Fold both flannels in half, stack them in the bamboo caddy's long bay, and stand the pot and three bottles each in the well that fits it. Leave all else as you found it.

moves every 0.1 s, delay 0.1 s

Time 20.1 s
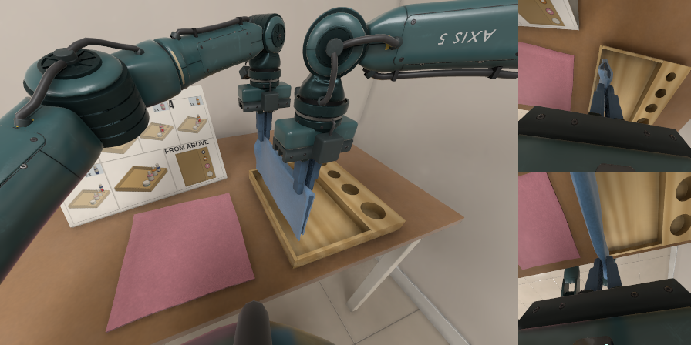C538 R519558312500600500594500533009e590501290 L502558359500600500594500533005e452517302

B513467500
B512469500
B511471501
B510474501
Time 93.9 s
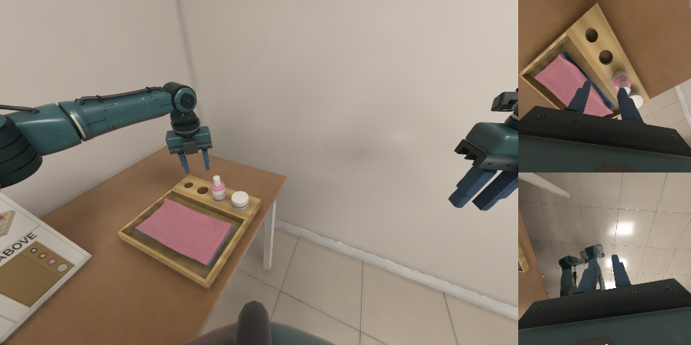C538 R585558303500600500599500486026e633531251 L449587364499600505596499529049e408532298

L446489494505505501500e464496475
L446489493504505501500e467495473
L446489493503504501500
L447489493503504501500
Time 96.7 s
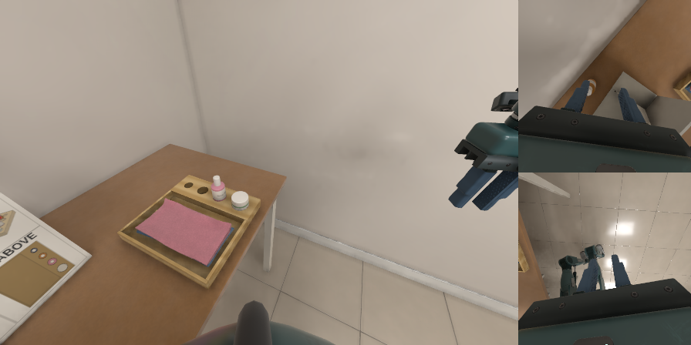C538 R585558303500600500599500486026e633531251 L317576316498597524600500510054e368536247

L489519481
L491516484
L494511489
L497506495
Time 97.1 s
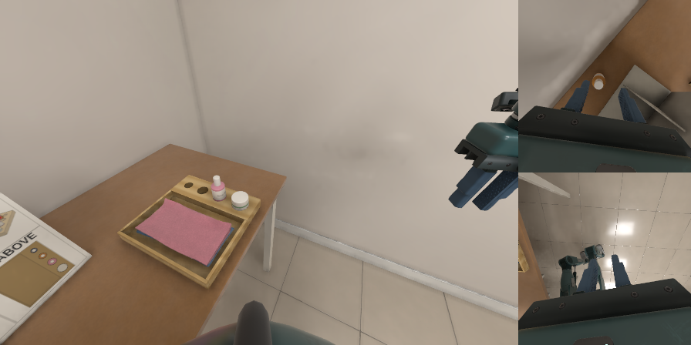C538 R585558303500600500599500486026e633531251 L312584308498597524600500510054e366539241

L498502498
hold
hold
L500505500
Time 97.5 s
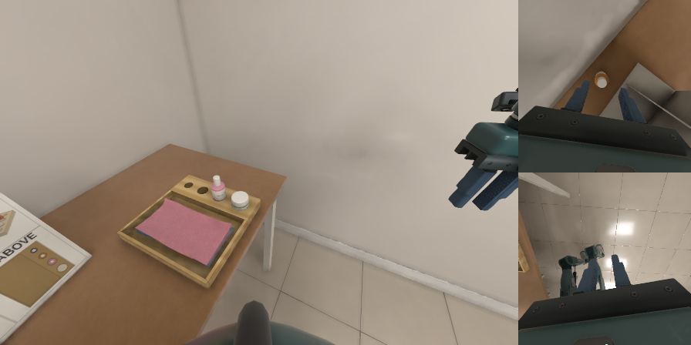C538 R585558303500600500599500486026e633531251 L311586306498597524600500510054e366539240

L499512501500500500497
L499519501
L498522502
L498524502
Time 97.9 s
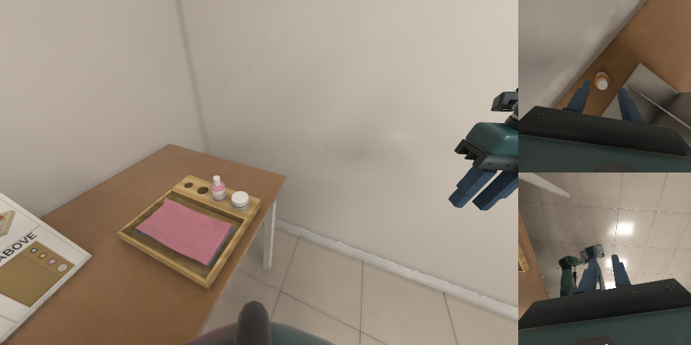C538 R585558303500600500599500486026e633531251 L311591306498597524600500510051e366540241

L498523501
L499520501
L499515501
L499508501500500500497
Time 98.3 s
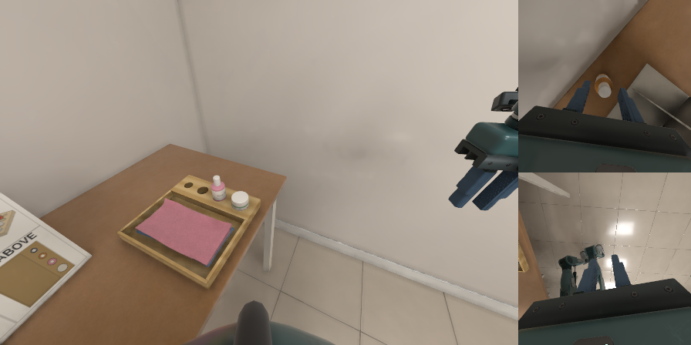C538 R585558303500600500599500486026e633531251 L311600307498597524600500510051e367542242

hold
L500500500
L500500500500500500460
L500500500500500500460
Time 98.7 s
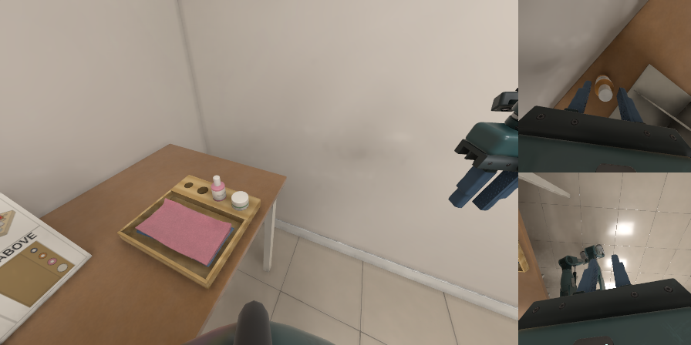C538 R585558303500600500599500486026e633531251 L310602307498597524600500510048e367542243

L500500500500500500461
hold
hold
hold
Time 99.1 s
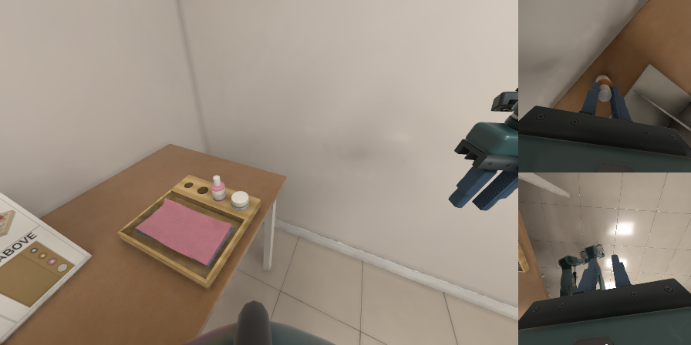C538 R585558303500600500599500486026e633531251 L310602307498597524600500510022e367542243

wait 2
L500493500
L501486500
L502478502
L503471504
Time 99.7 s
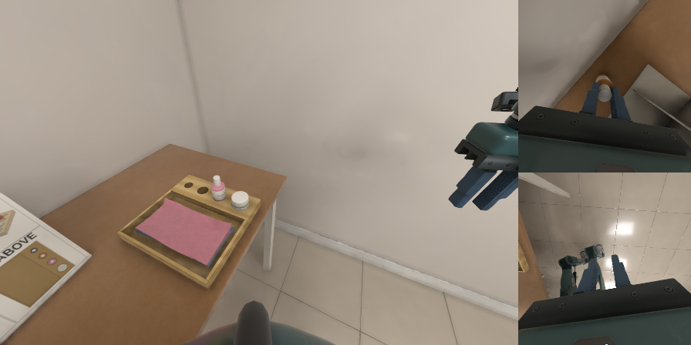C538 R585558303500600500599500486026e633531251 L310600307498597524600500510021e367542243

L506465507
L509463510
L512462515
L514463519e504486514
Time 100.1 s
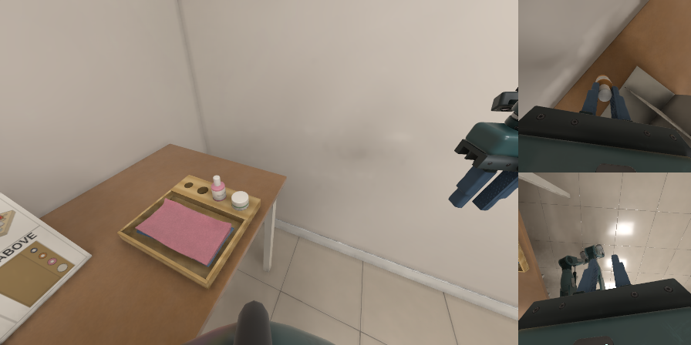C538 R585558303500600500599500486026e633531251 L313586310498597524600500510021e367539244

L518467524
L522472528
L526479533
L529483538
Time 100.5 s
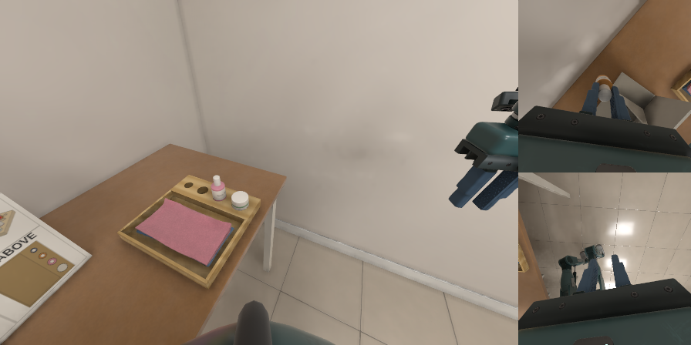C538 R585557303500600500599500486026e633531251 L319573318498597524600500510021e369534250

L532486540
L533487540
L534490536
L537494533500499500500
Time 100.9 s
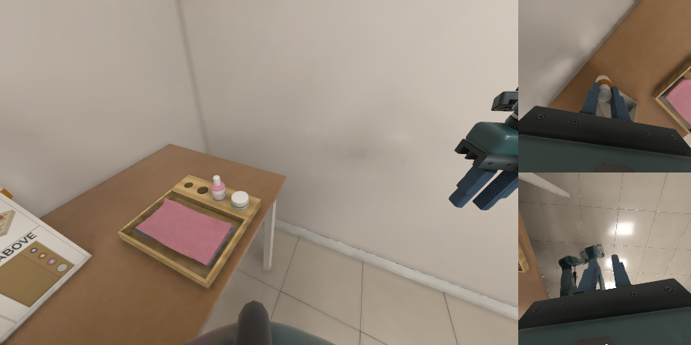C538 R585557303500600500599500486026e633531251 L333565336498597524600500510021e373530261

L542500526500498500500e504497507
L545505520500498500500e500499500
L547509514500497500500e498502497
L550512512500496499500e499503498
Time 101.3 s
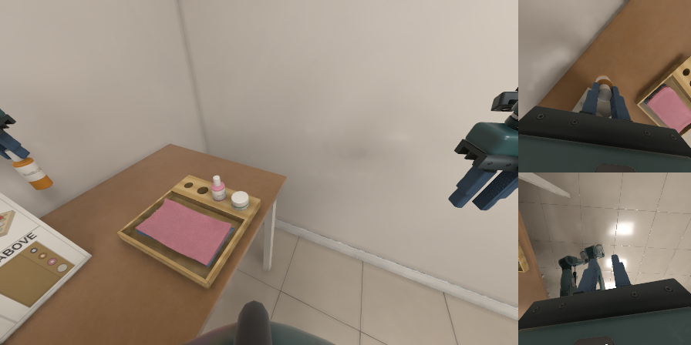C538 R585558303500600500599500486026e633531251 L350565348497597524599501512021e375529266

L551513512501496499500
L551512512501496500500
L551512511500496500500
L551512511500497499500
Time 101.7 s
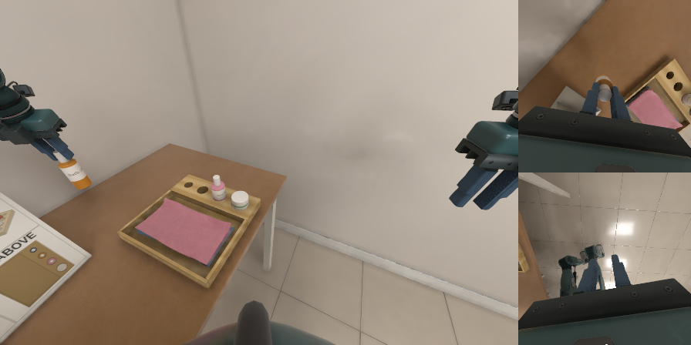C538 R585557303500600500599500486026e633531251 L372570354495597524598500518021e376530266

L550512512500497499500
L551512512500496500500e513496520
L550512512500496500500
L551511512500496500500
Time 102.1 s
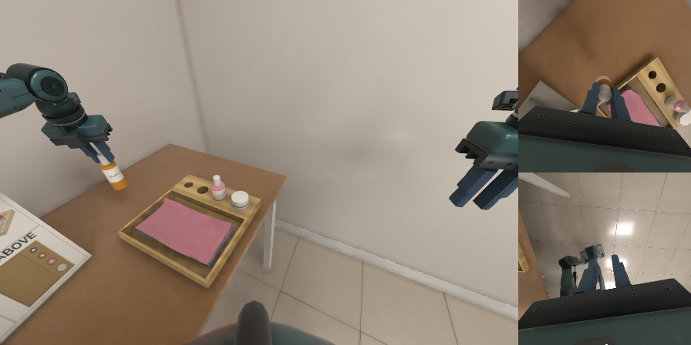C538 R585557303500600500599500486026e633531251 L393576359494597524597500523021e380530273

L551511513500497500500
L550510513500497500500
L550509514500497500500e526498525
L551509514500497500500e529497525
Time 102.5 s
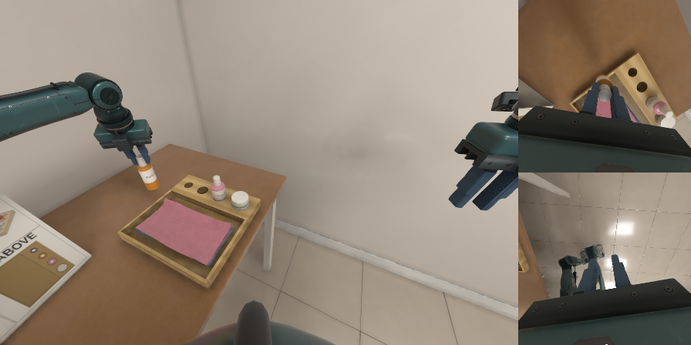C538 R585558303500600500599500486026e633531251 L415581365493597523596500528021e388530283

L550508514500497500500e531498524
L549510514500497500500
L542510513
L535511510501499499500
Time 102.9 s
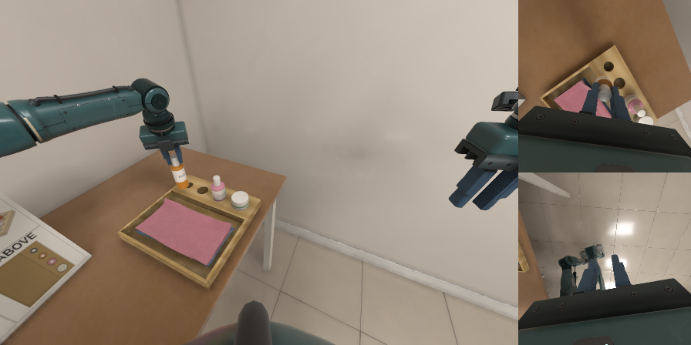C538 R585557303500600500599500486026e633531251 L436585371491597522594501533021e401530294

L523510506501499499500
L513508504500499500500
L506504502
L502501500
